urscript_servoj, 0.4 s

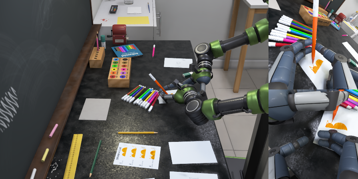R joints -2 -34 99 72 -81 12, 268 -29 15, 52 60 -61, 64 -74 -19, 20, tips 0 -19 129, 12 18 131, -12 18 131. L joints -22 -23 83 112 -60 -6, 364 -32 45, 73 -61 -30, -48 -78 40, 3, tips 0 12 144, 12 -9 145, -12 -8 146. Torso joints 657. Base. Camera 326 1044 734, 13 -83 -54, -99 -14 -2
servoj([-0.0384, -0.5876, 1.7250, 1.2546, -1.4073, 0.2084]) # right
rq_move(214) # right
set_thumb([0.000, -0.019, 0.129]) # right
set_index([0.012, 0.018, 0.131]) # right
set_middle([-0.012, 0.018, 0.131]) # right
servoj([-0.3830, -0.3975, 1.4416, 1.9466, -1.0431, -0.1126]) # left
rq_move(249) # left
set_thumb([0.000, 0.012, 0.144]) # left
set_index([0.012, -0.009, 0.145]) # left
set_middle([-0.012, -0.008, 0.146]) # left
set_torso([0.657])
set_base([0.000, 0.000, 0.0000])

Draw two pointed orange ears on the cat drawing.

servoj([-0.0314, -0.5823, 1.7097, 1.2584, -1.4146, 0.2002]) # right
rq_move(208) # right
set_index([0.012, 0.019, 0.131]) # right
set_middle([-0.012, 0.026, 0.135]) # right
servoj([-0.3868, -0.4023, 1.4645, 1.9390, -1.0330, -0.0946]) # left
rq_move(255) # left
set_thumb([0.000, -0.006, 0.136]) # left
set_index([0.012, 0.008, 0.137]) # left
set_middle([-0.012, 0.009, 0.137]) # left
set_base([0.000, 0.000, 0.0001])
